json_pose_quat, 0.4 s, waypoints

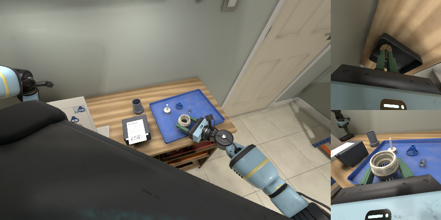R 496 87 48, 26 93 -25, 96 -27 0, 60. L 276 834 56, -12 26 -96, -57 -81 -15, 8. Base. Head 23 52. Camera 139 30 585, 57 24 -78, 39 -92 0
{"right": {"position": [0.496, 0.087, 0.048], "rotation": [0.370, -0.631, -0.475, -0.489], "gripper": 0.060}, "left": {"position": [0.276, 0.834, 0.056], "rotation": [0.107, -0.946, 0.292, 0.096], "gripper": 0.008}, "base": [0.000, 0.000, 0.000], "head": [0.400, 0.900]}

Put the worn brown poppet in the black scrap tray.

{"right": {"position": [0.495, 0.087, 0.048], "rotation": [0.371, -0.630, -0.475, -0.490], "gripper": 0.050}, "left": {"gripper": 0.024}, "head": [0.399, 0.898]}
